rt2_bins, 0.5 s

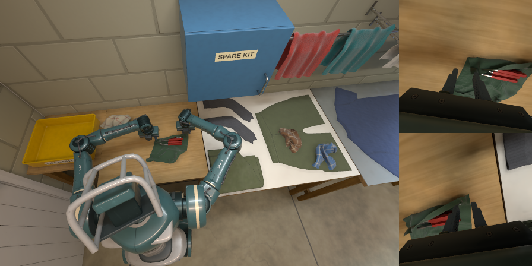R 523 -188 62, 9 0 -100, -1 -100 0, 28. L 482 26 82, 8 1 -100, -1 -100 -1, 35. Base. Camera -56 -201 1080, 49 -6 -87, -9 -100 2

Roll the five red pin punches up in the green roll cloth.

0 130 129 126 131 132 58 187 130 123 125 130 132 57 171 128 128 128
